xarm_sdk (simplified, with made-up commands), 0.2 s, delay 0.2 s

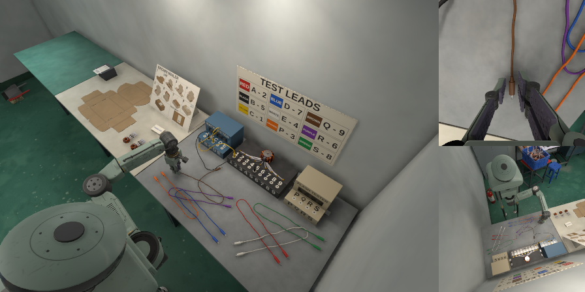R 609 321 31, -1 0 -100, -94 -34 1, 22. Base. Camera 262 -396 1122, 44 46 -77, 69 -73 -4
arm.set_servo_cartesian([608.6, 321.3, 31.0, 179.7, 0.3, -70.2])
arm.set_gripper_position(154)
base.move(0.0, 0.0, 0.0)

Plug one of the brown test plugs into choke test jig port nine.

arm.set_servo_cartesian([608.2, 321.0, 19.9, 180.0, 0.1, -70.2])
arm.set_gripper_position(119)
base.move(-0.1, 0.0, 0.0)
